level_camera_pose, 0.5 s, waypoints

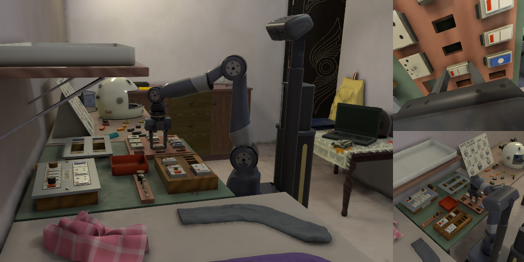R -159 445 1494, 0 100 0, 96 0 28, 48. Base. Camera 462, 0 25 97, 100 -1 0
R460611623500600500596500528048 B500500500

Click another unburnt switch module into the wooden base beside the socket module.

R460606624500600500596500528038
